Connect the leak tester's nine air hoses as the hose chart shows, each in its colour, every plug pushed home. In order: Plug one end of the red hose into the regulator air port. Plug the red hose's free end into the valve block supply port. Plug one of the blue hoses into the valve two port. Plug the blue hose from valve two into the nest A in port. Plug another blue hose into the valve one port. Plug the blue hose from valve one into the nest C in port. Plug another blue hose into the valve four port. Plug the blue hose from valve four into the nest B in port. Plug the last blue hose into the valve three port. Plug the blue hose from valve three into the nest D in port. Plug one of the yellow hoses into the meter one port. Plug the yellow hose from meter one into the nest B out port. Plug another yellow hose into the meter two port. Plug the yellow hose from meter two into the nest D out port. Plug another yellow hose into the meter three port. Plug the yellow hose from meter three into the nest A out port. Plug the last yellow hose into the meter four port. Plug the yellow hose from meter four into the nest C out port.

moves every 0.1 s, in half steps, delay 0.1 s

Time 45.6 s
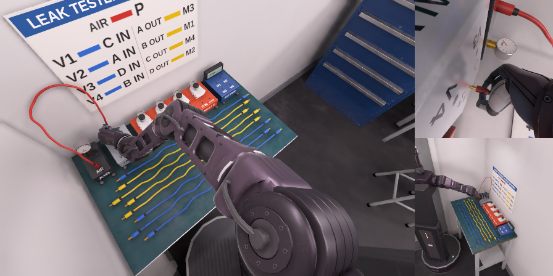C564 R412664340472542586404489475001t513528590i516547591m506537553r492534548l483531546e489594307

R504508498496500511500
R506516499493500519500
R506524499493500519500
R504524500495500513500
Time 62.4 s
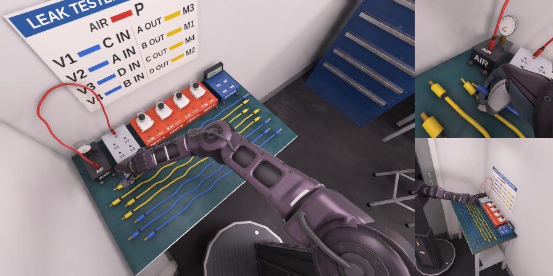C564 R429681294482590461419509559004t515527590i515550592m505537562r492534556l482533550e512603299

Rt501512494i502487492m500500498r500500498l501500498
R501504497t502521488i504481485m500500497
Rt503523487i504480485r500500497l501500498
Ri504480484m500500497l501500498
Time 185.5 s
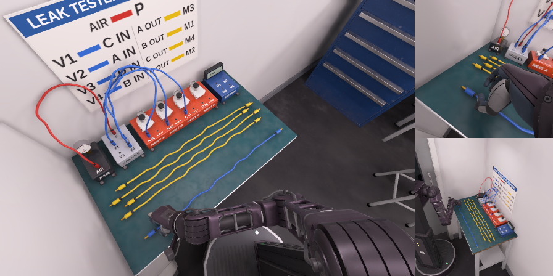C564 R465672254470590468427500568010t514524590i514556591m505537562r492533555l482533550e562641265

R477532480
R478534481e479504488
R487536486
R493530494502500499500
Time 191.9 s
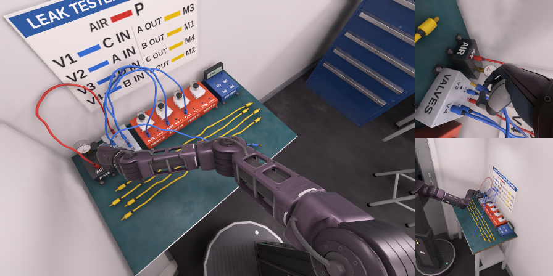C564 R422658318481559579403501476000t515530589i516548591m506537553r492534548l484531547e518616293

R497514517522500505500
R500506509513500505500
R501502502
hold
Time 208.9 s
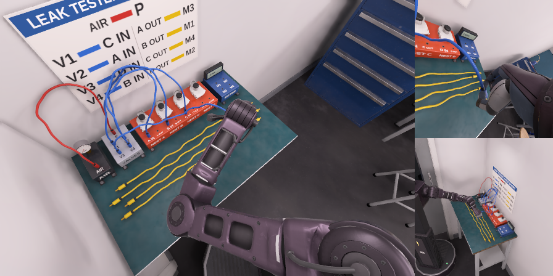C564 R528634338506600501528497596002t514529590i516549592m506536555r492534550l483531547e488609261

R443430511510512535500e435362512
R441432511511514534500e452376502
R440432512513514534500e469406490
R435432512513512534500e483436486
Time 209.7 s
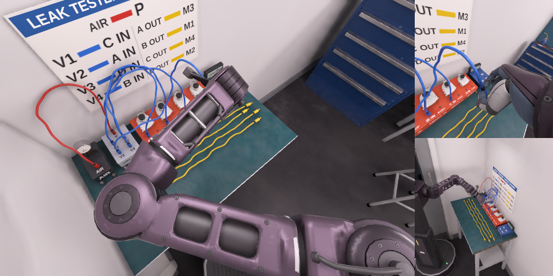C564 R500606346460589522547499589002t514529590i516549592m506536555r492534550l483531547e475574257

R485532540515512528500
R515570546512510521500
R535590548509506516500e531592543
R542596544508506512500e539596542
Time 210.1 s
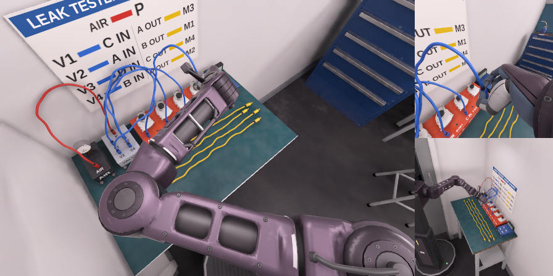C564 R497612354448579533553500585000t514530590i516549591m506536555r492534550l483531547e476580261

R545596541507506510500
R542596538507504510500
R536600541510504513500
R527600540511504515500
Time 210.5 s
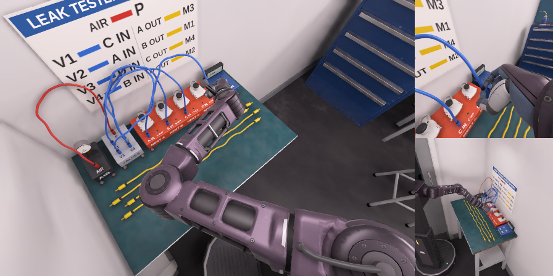C564 R506635365442571539556500583000t514530589i516549591m506536555r492534550l483531547e488603270

R511600539515504519500
R495594533517502523500
R487578524516502521500
R486554513513502518500
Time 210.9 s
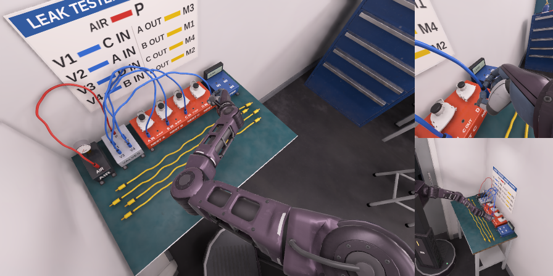C564 R507653373434559546558500582000t514530589i516549591m506536555r492534550l483531547e498615272

R491530504
R497510499503500503500
R500500500
hold
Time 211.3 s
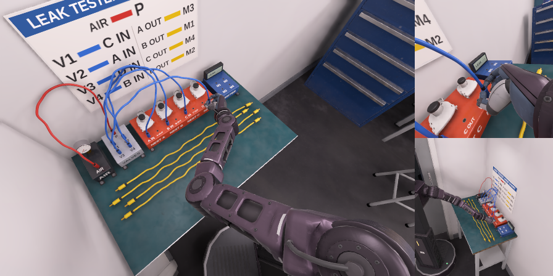C564 R505660375430550550558500581000t514530589i516549591m506536555r492534550l483531547e504622271

hold
R501498497
hold
R497498499
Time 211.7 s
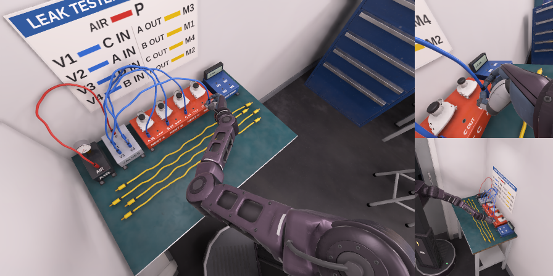C564 R505660375430550550558500581000t513530589i516549591m506536555r492534550l483531547e504622271

R487500506499500503500
R474502516499500507500
R468504521499500507500
R469502519498500505500
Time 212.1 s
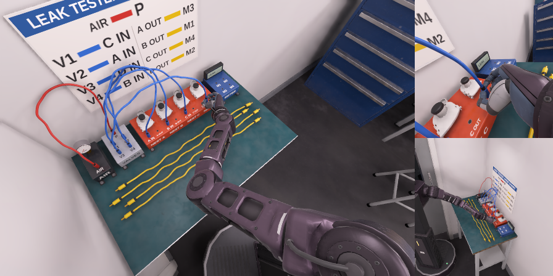C564 R501661377428548550558502581000t513530589i516549591m506536555r492534550l483531547e504621273

R483502510500500504500
R495506502
R501510497
R501512497
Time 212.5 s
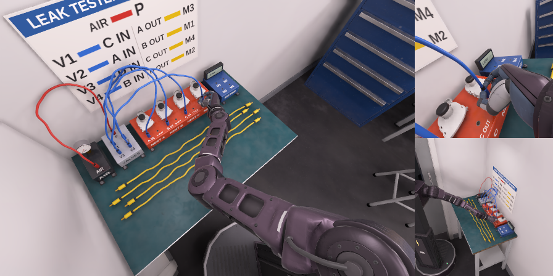C564 R497662380427547550558504581000t513530589i516549591m506536555r492534550l483531547e505621276

R501510497
hold
hold
hold
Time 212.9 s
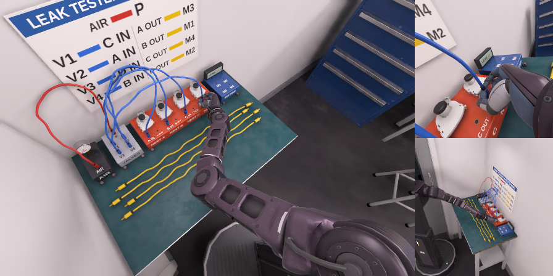C564 R498663380427547550558504581000t514530589i516549591m506536555r492534550l483531547e507622276

hold
hold
R501504497496500491500
R501508497494500481500
R501510497490500478500
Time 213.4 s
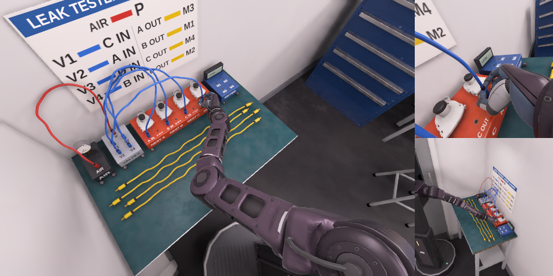C564 R498664380428549550558503581000t514530589i516549591m506536555r492534550l483531547e506621276

R500508496489500481500
R500506496499500489500
R500508496511500499500
R500512496515500500500
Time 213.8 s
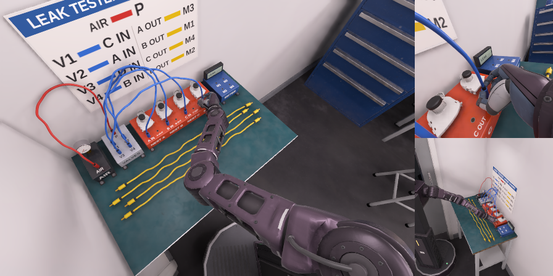C564 R498665380435558548559498581000t515530589i516549591m506536555r492534550l483531547e505619276

R500516496515500495500
R500518496512500492500
R499520494508500494500
R498520495
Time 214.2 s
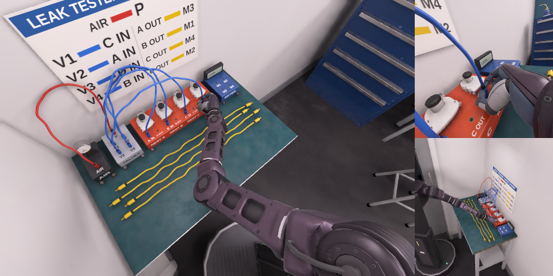C564 R498666380437555554559488580000t517530589i516549591m506536555r492534550l483531547e510625274

R496518495501498497500
hold
hold
hold
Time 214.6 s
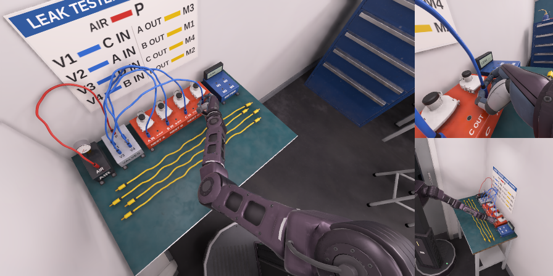C564 R498667380437555555558486580000t517530589i516549591m506536555r492534550l483531547e511626274

R497508493t500515492i502485491l499500500
R500504491t500505498i501494498l499500500
R516494477t500499500i500501500l501500500e484500479
R535482460t500497500i500503500l501500500
R551466444t499494500i499504499
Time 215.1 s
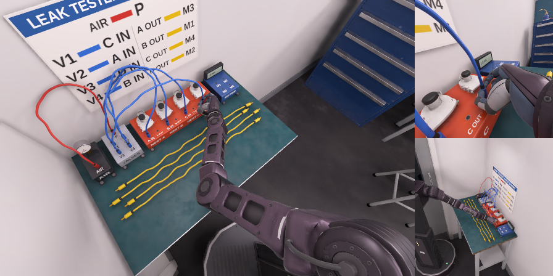C564 R499666379437556554558487580002t518529589i517550592m506536555r492534550l482531547e510626272

R559452436503498497500t499495501i499505500m500500502r500500501l500501501
R547452443502492486500t498496501m500500504r500500503
R528458454504486474500i499502500m500500505l500501503
R511464466504482470500t498499501m500500504r500500503l500501502
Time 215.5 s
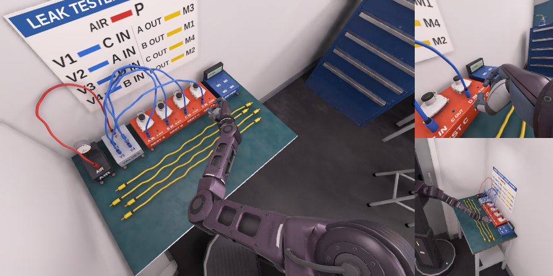C564 R510658367439558553555484582009t517524590i515555592m506536557r492534551l483531547e505627261

R505468473504480470500m500500503l500501502
R503470477505480467500r500500502e505506487
R501472478505482467500
R496474477504482470500
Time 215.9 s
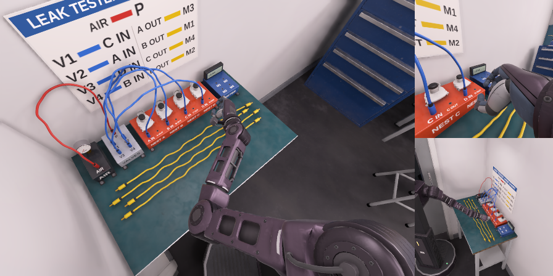C564 R512651360448572547536469588010t515523591i515555591m506536562r492534554l482532550e506629255

R497476479504482470500r500500501
R497476479503480468500
R496476482503480468500
R496476482506482469500
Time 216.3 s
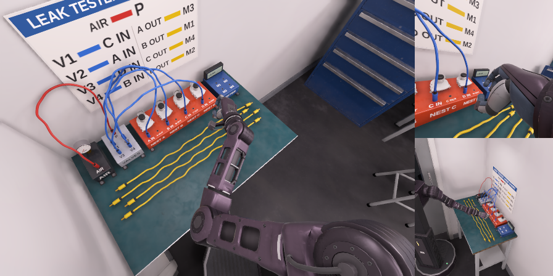C564 R511646356460581542515461591010t515523591i515555591m506536562r492534555l482532550e508631253

R494476481506482469500
R494478481504482470500
R494478483504482470500
R494478483504480470500
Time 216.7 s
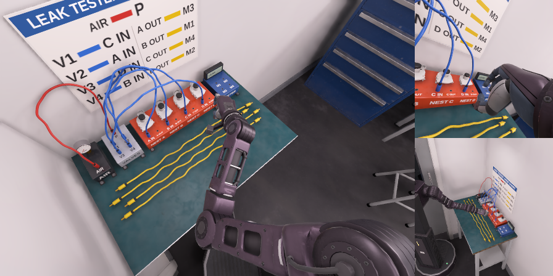C564 R511642352472587541497457590010t515523591i515555591m506536562r492534556l482532550e510633252

R494480481504480470500
R494478481503482468500
R494478481503482468500e506502504
R492478482504482470500
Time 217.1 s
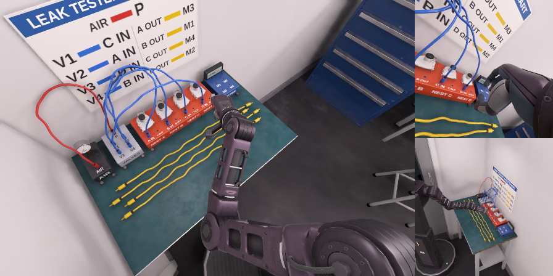C564 R510638348490591540472459587010t515523591i515555591m506536562r492534556l482532550e514635252

R493480484504482470500
R493480484503482468500
R494480483503482468500
R494480481504480470500
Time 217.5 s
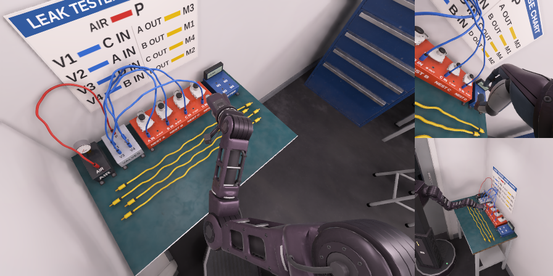C564 R509633345506591542452466581010t515523591i515555591m506536562r492534556l482532550e516636253

R494480481504480470500
R494480481504482470500
R494480481504482470500e487494501
R494480481504482470500e445474486
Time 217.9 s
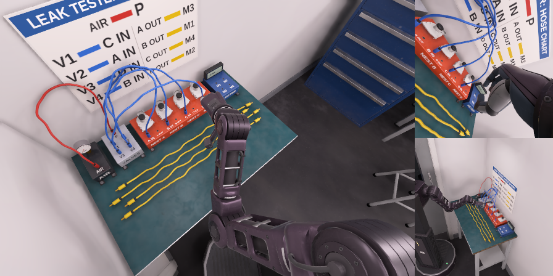C564 R508629342520586546434477572010t515523591i515555591m506536562r492534556l482532550e518636254

R491480480503482468500e423460476
R491482480503482468500e430460477
R494482481504482470500e444464479
R498486486504486474500e462474484
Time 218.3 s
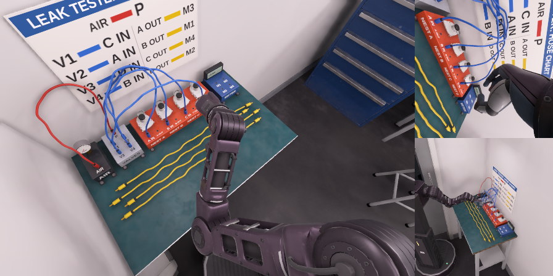C564 R506626339531580551423490563010t515523591i515556591m506536562r492534556l482532550e506630250

R497488488502490481500e475482489
R499492494502494490500e487490495
hold
hold
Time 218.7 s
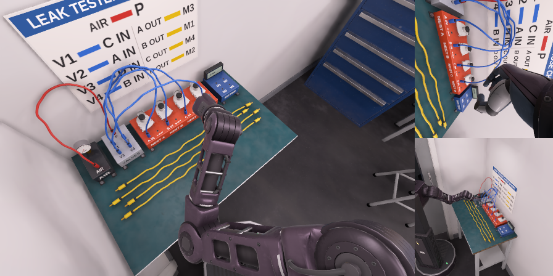C564 R506623337537574556417500556010t515523591i515555591m506536562r492534556l482532550e500626248

hold
hold
B500499499
B497493490
R499500498 B491481473
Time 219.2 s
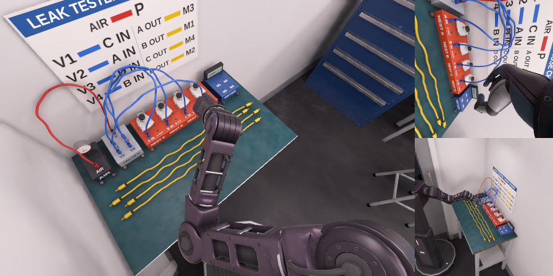C564 R508623338538574556418500557010t515523591i515555591m506536562r492534556l482532550e501626250

B484469457
B479460445
B477457440
B479459442
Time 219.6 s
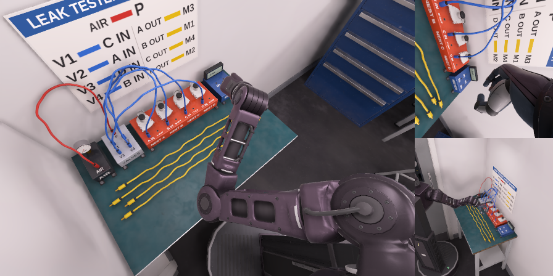C564 R532623360545574550426500567010t515523591i515556591m506536562r492534556l482532550e511626268

R499496494500500500500 B483466451
R497494488 B488476466
B494489485
hold
